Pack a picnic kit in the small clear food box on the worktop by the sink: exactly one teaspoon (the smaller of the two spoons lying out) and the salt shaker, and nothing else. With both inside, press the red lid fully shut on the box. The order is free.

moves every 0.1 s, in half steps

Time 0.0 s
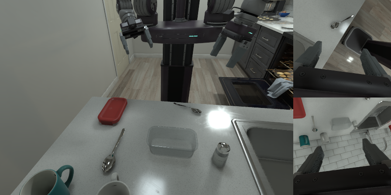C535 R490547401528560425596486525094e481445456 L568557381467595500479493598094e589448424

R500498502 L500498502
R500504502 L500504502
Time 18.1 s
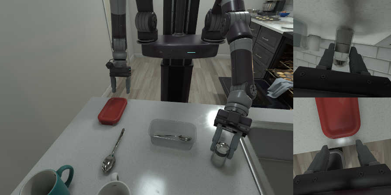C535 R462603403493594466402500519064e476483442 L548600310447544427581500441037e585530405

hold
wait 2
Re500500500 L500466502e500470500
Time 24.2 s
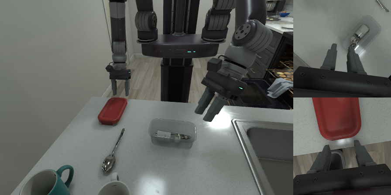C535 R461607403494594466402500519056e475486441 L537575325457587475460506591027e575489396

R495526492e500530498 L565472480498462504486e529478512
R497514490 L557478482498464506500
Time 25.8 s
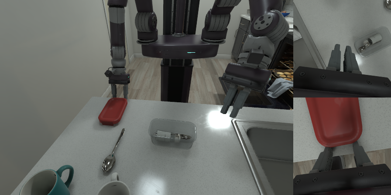C535 R460610399494594467402500519049e475490439 L550570320462584461432504573013e582484400

R504472500498498500500
R506444494500490502500
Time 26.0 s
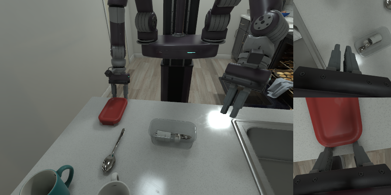C535 R460609399494594466402500518049e475489439 L550570320462584461432504573013e582484400

R514432475502470502500e499438482 Le500504498
R525436458504448500500e491440460 Le500506500
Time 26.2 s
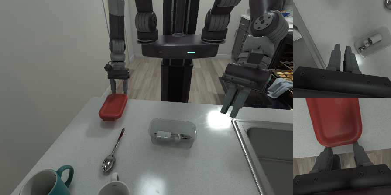C535 R460603398494594466401499514049e475482438 L550570320462584461432504573013e582484400

R538444435502436500500
R549454417500434500500
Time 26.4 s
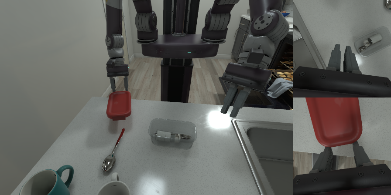C535 R463596393501595467400499493049e475476433 L550570320462584461432504573013e582484400

R556466404498436498500
R558472400498440498500
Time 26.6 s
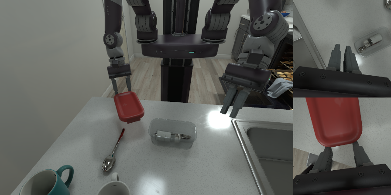C535 R470592381510595469406499465049e476475428 L550570320462584461432504573013e582484400

R558478400496444500500
R558484400494446498500
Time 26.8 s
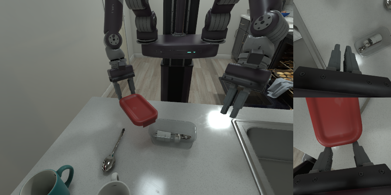C535 R476590371516595472415498447049e479477424 L550570320462584461432504573013e582484400

R560490398490444497500
R557494396488442497500
